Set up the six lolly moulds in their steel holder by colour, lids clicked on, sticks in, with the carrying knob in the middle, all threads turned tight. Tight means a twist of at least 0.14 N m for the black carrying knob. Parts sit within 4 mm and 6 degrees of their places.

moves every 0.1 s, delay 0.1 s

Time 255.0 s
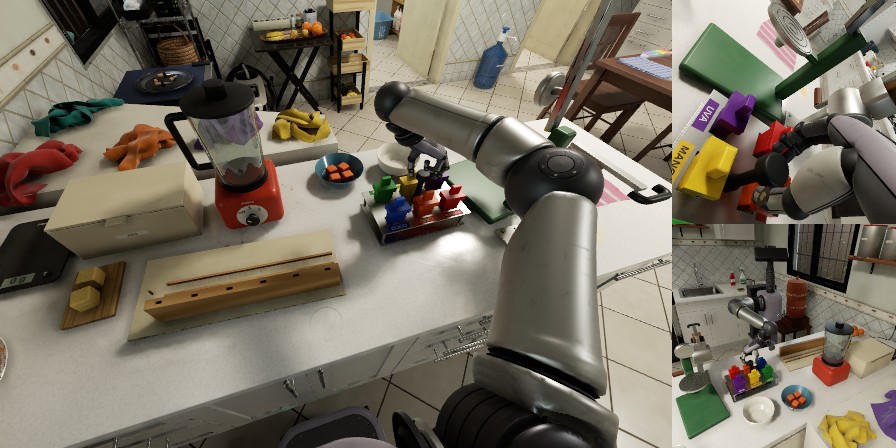C551 R553604373502600499600498495035t512515604i520563606m505564605r492534552e564555307 E484550

R500499499500461500500
R500499499499443500500
R500499498499436500500
R499499499499434500500e548511467
R498499499499434500500
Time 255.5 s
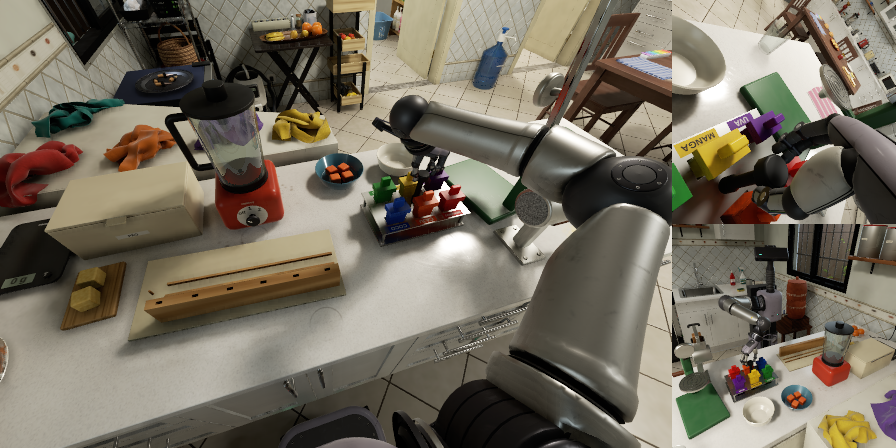C551 R553604373502600499580499560035t512515604i520563606m505563605r492534555e576552299 E484550

R498499499499434500500
R498498499499434500500
R498499499499435500500
R498499500499437500500
R499499500499439501500
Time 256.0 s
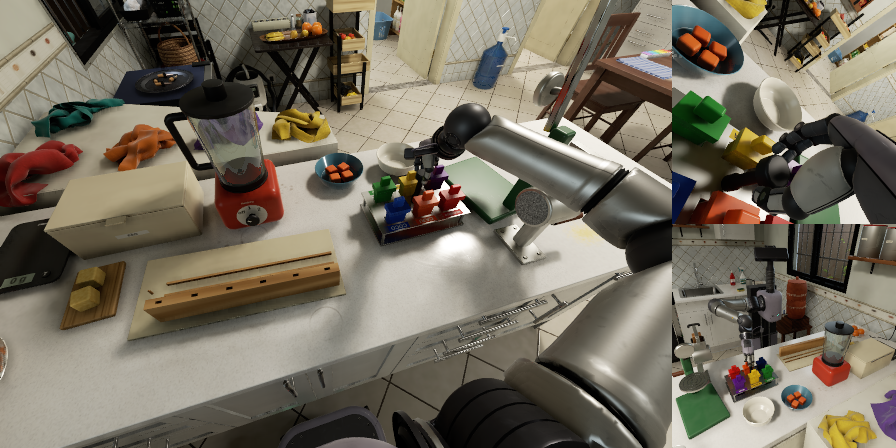C551 R552604373502600499490501599035t512515604i520563606m505563605r492534555e592560286 E484550

R499499500500440501500e497508507
R499499500500439501500
R499499499500437500500
R498498499500435500500
R497498499499436501500
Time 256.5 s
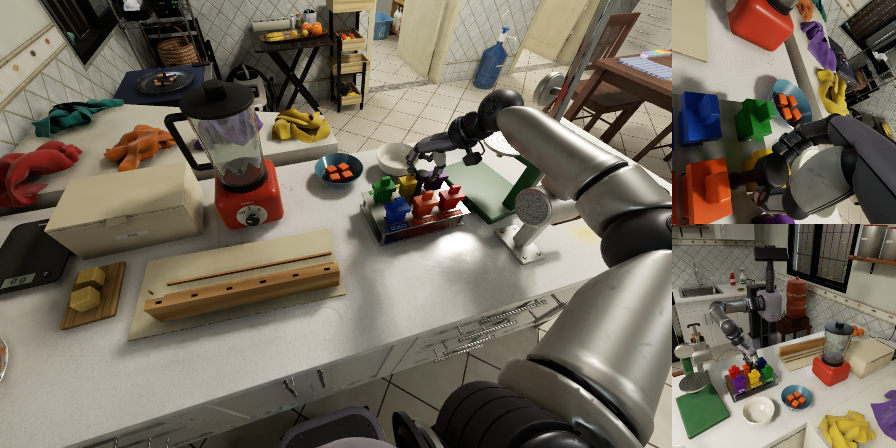C551 R553604373503600499413503550035t512515604i520563606m505563605r492534555e590562290 E484550

R497498499499442501500
R497499499500461501500
hold
Rt500501500
hold
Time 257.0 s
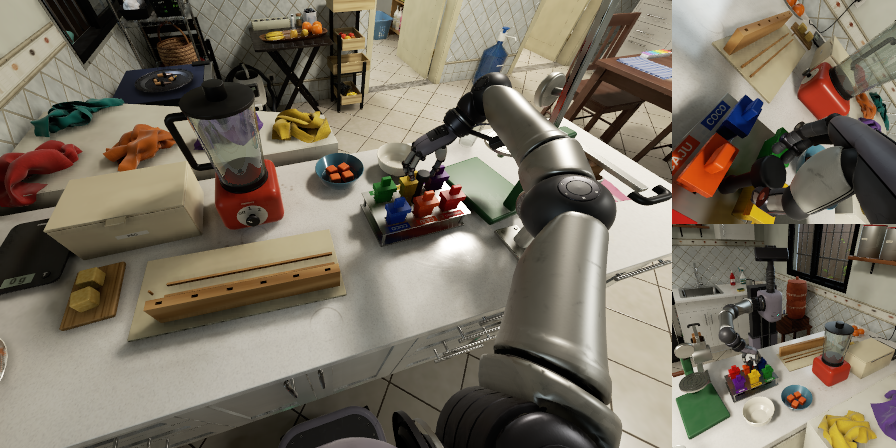C551 R552604373502600500401502488035t512515604i520563606m505563605r492534555e572563305 E484550

hold
Rt500505500i500493499m500495500
hold
Rt501500500i500494500m500495500
Rt500499500i500496500m500495500
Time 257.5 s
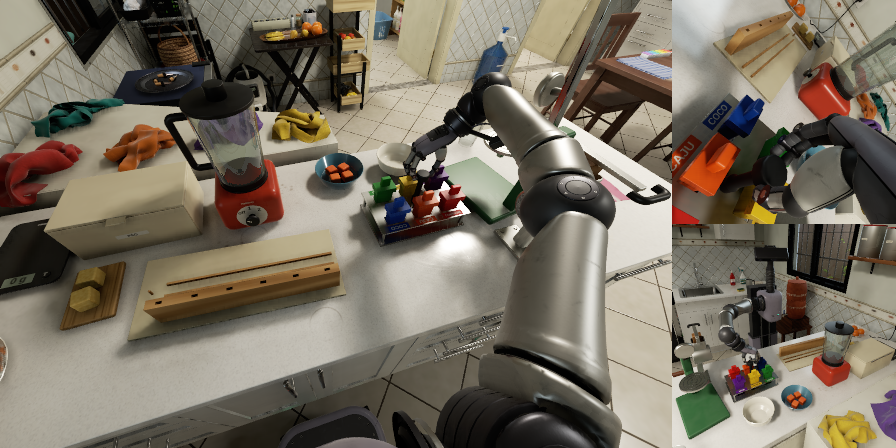C551 R552604373502600500401502488028t513517605i520557605m505559605r492534555e572563305 E484550

Ri500496500m500495500
Rm500495500
Ri499500500m500495500
Rt500505499i500499499m500499499
R500499499t501511498i499496499m500497498r500500499
Rt501515497i499493498m500495497r500500497
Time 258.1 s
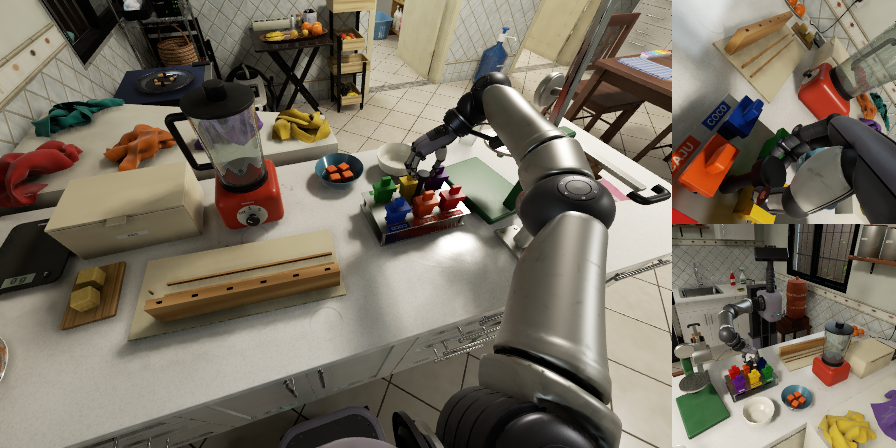C551 R552604373502600500401502488026t513516605i520555605m505554605r492534555e572563305 E484550

R499499499500505500500t501511498i499494499m500495498
R499499499500523500500e527500482
R500499499501542500500t500511498r500500498
R500499499502557500500i499494498r500500498
R500499499502563500500t501512498i499493498m499494498r500500498
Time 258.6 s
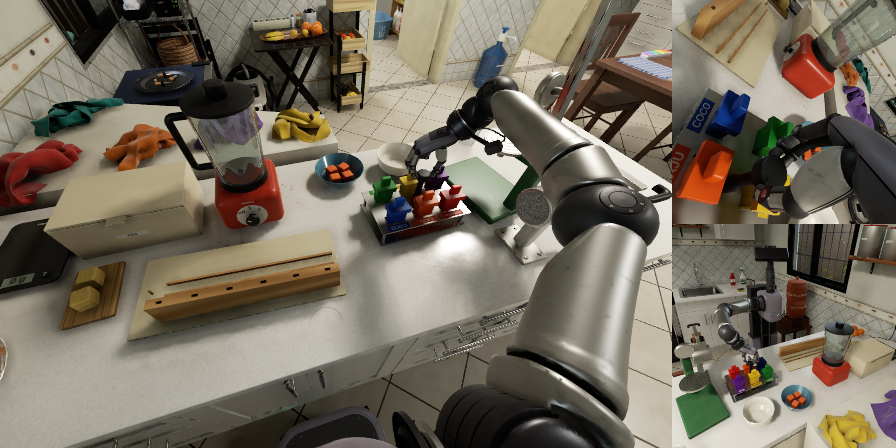C551 R552604373503600499402503521025t512518604i520555605m506555605r492534552e580562300 E484550

R499499499502564500500t502513498i499492498m499493498r500500498e533502464
R499499499502562501500t503514497m499492497r500500498
R499499499502561501500r500500498
R499499499502561500500r500501498
R499499498502562500500t504513497
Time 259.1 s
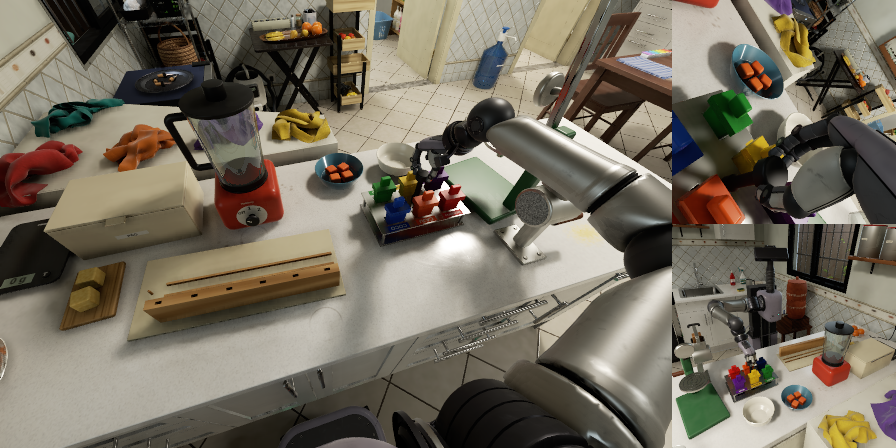C551 R552604373502600499462502592024t511518604i520555605m505555605r492534549e593562286 E484550

R499499498502564499500e486485513
R499499498502566499500
R499499498501567499500i499491497r500501499
R499499498501567499500
R499499498501567499500e453485534
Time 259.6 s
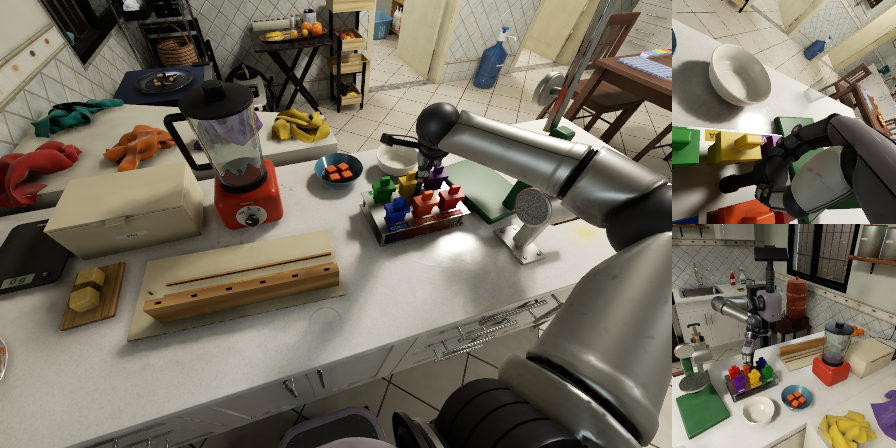C551 R553604373501600499557500582024t511519604i520555605m505555605r492535547e586555291 E484550

R498499498501567498500
R498499498501567498500
R497499498501555498500
R497499498500533499500
R497499498
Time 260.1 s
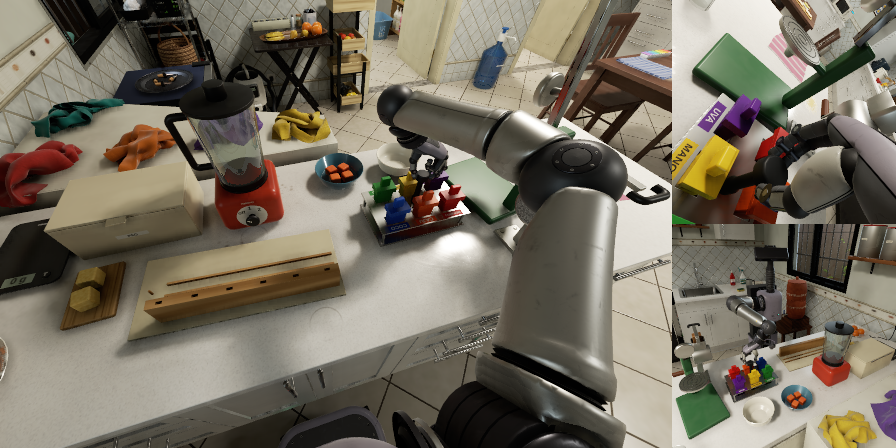C551 R553604373502600500600498501024t512519604i521555605m505555605r492536547e565551305 E484550

hold
hold
Rt503509498i498493498m500493497r500501500
Rt501503499i499498499m500498499r500501500
Rt500499500i500501500m500501500r500499500
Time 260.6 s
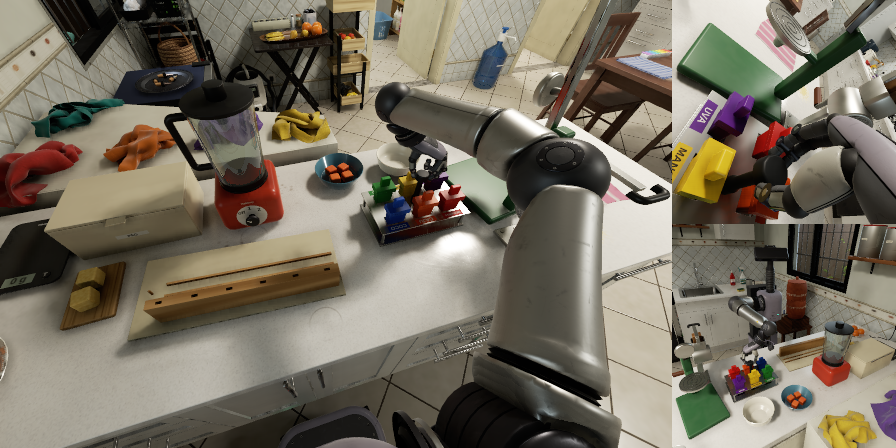C551 R553604373502600500600498495024t512519604i520555605m505555605r492536547e562551307 E484550

Rt500498500i501502500m500502500r500499500
Rt500496500i500503500m500503500
Rt500496500i500503500m500503500
Rt500498500
Rt500501500
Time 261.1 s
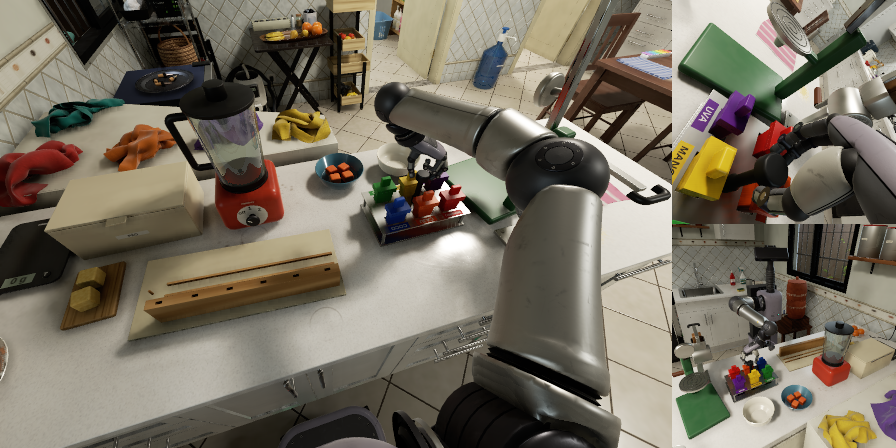C551 R553604373502600500600498495032t512515604i521560606m505560606r492535547e562551307 E484550

R499499499500496500500t500501500
R500499499500477500500i500502500m500502500r500500502
R500499499499455500500r500499504
R500498499499440500500e547498472
R499498498499435500500i499501500r500499504
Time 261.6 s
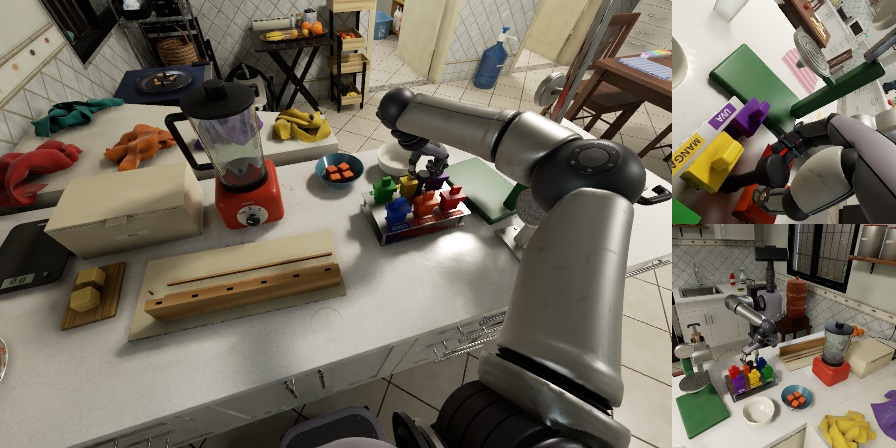C551 R553604373502600499596498529034t512516604i521562606m505562606r492535549e568550303 E484550

R499499499499434500500r500500504
R498499499499434500500r500500504
R498499499499434500500r500500503e539526471
R498499499499434501500
R499499500499436501500
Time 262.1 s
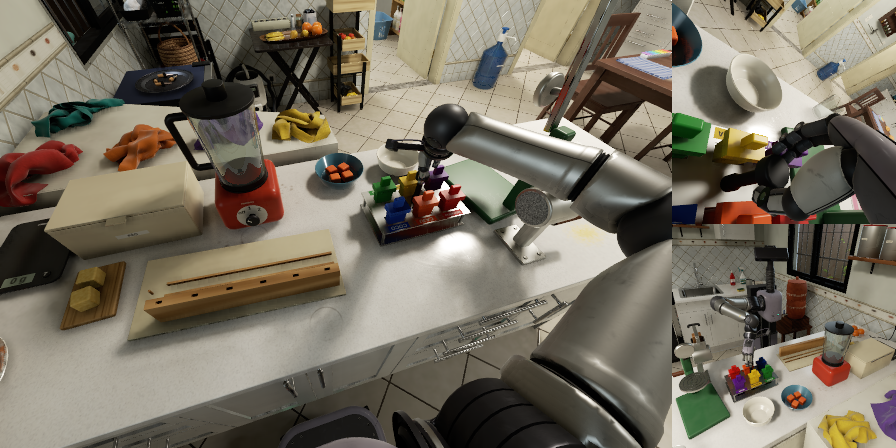C551 R552604373502600499524501597034t512516604i520563606m505562606r492534555e588555290 E484550

R499499500500438500500
R499499500500440500500
R499498500500441500500
R499499500499440500500
R498499499499437500500
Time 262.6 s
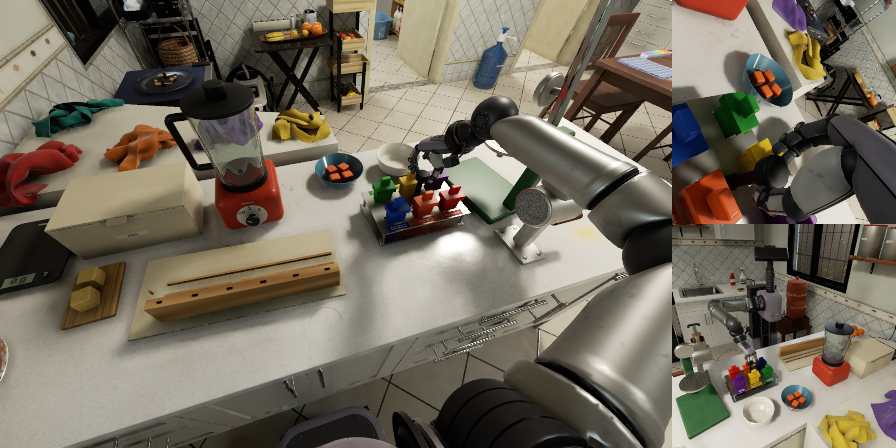C551 R553604373502600499435503576034t512516604i520563606m505562606r492534555e593561286 E484550

R497499499500435501500
R497499499500436501500
R497498499500446502500
R497498499500466501500
hold
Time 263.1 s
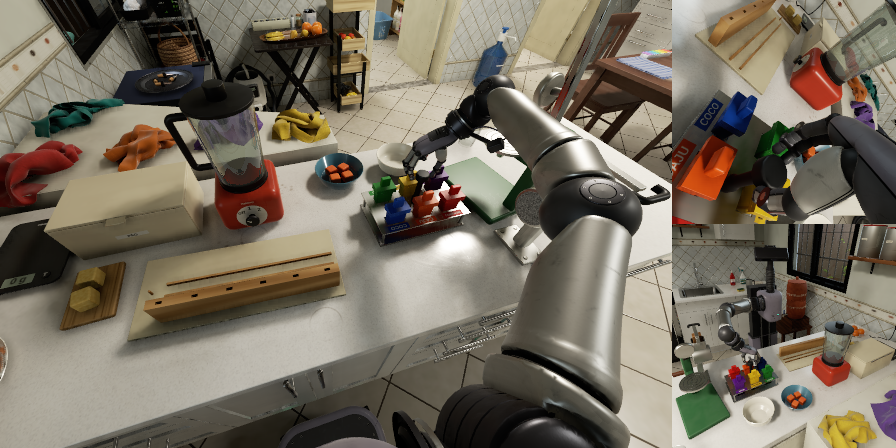C551 R552604373502600500400502494034t512515604i520563606m505562606r492534555e576561302 E484550

hold
Rt500502501
hold
Rt500505501i500494500m501494500
Rt500501500
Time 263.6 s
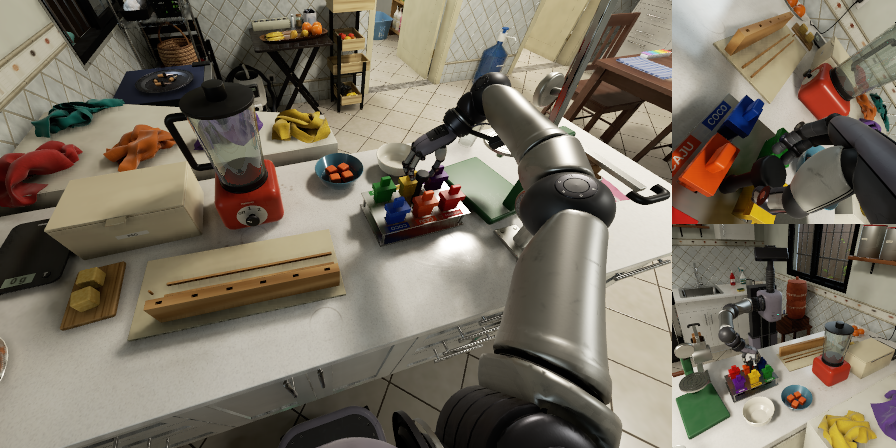C551 R552604373502600500401502487034t512516605i520563606m505562606r492534555e572562305 E484550

Ri500494500m500494500
Ri500494499m500494499
Ri500494500m500494500
Ri500494500m500494500
Rt501507499i500499500m500499499
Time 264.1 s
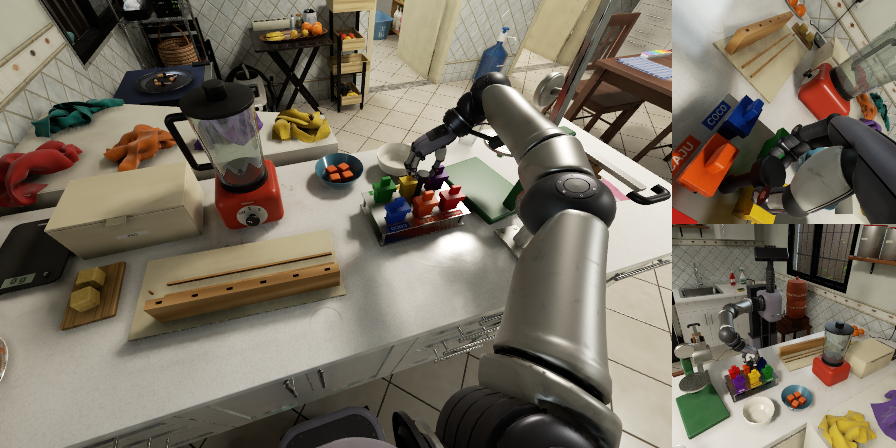C551 R552604373502600500401502488026t512515605i520554606m506554606r492534555e572562305 E484550

Rt501513498i499498499m500497498r500500499
Rt502518496i499495498m499495497r500500497
Ri499493497
R499499499500507500500t501516496i499491497m499491497e510503493
R499499499500527500500r500500498
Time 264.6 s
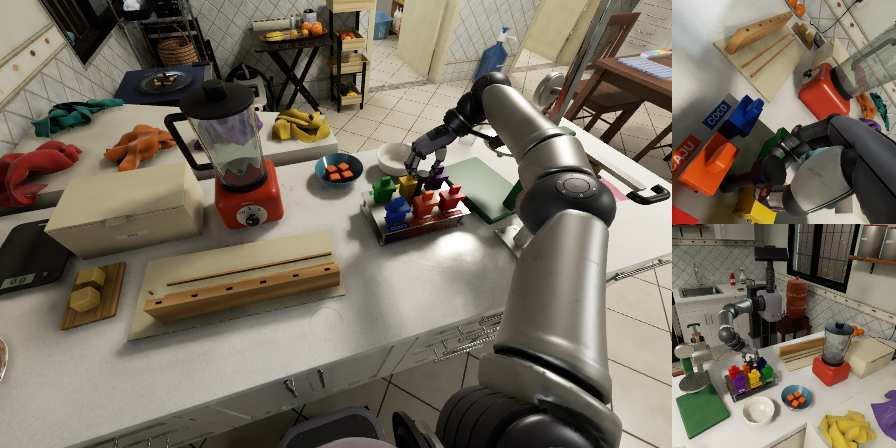C551 R552604373502600500401502488024t512518604i520555605m505554605r492534552e572562305 E484550

R500499499501546500500m500492497r500500498
R500499499502559500500r500500498
R500499498502563500500
R500499498502563500500t503516497r500500498
R499499498502560501500e520501476
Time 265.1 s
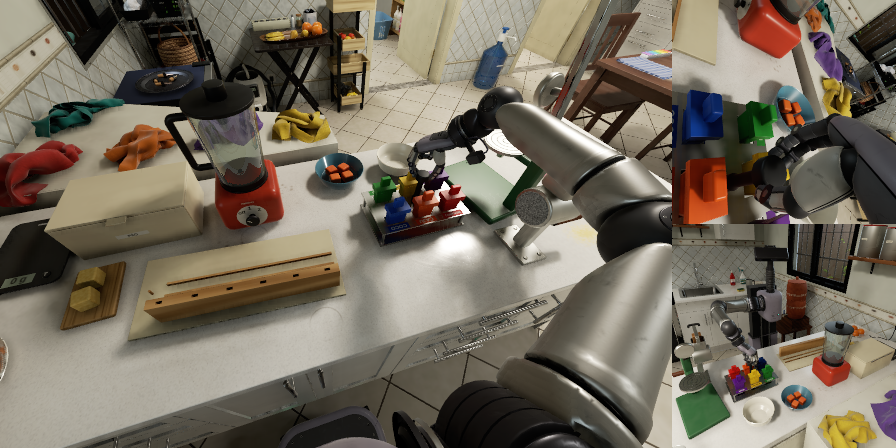C551 R552604373503600499420503560023t511518604i520554605m505554606r492534550e588561292 E484550

R499499498502558501500
R499499498502558500500r500501498
R499500498501560500500
R499500498501563499500
R499499498501566499500e474478522
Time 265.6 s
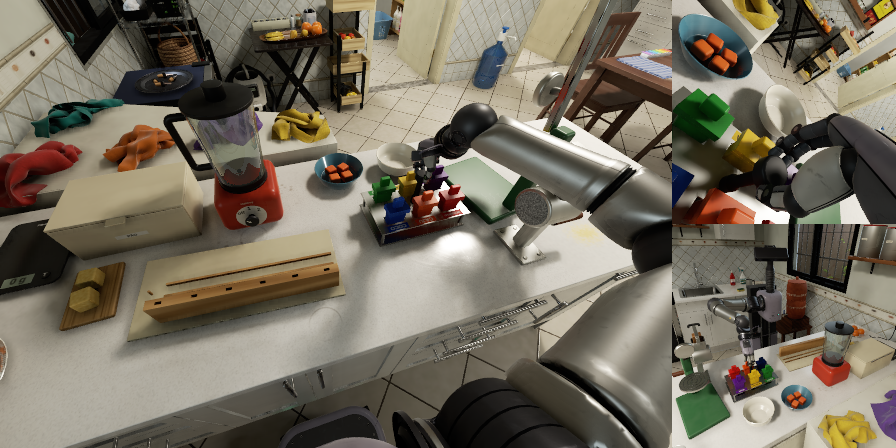C551 R552604373501600499499501600023t510519604i521555605m505555606r492535547e592559285 E484550

R499499498502567499500t506515497m500490496r500501499
R499500498502567499500
R498499498502567498500
R498499498501567498500e447492534
R497499499501567499500
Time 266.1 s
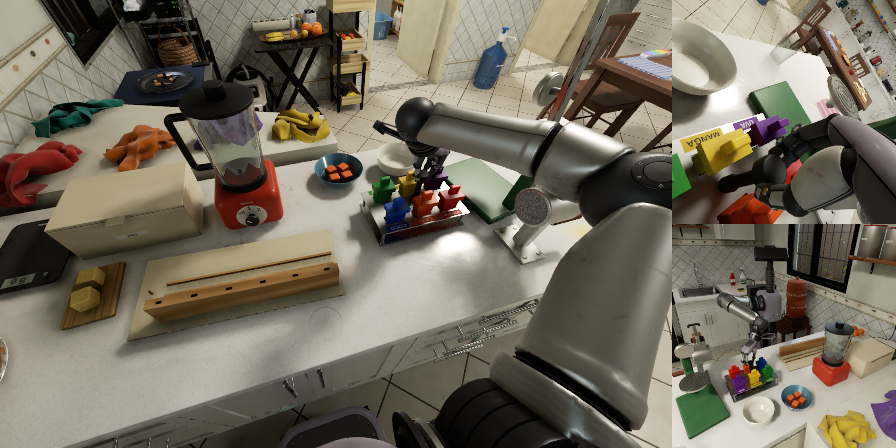C551 R553604373501600500585499552023t512519605i521555605m505555606r492536546e577549297 E484550

R497499499501555499500
R497499499500533499500
hold
Rt504514497i498489497
hold
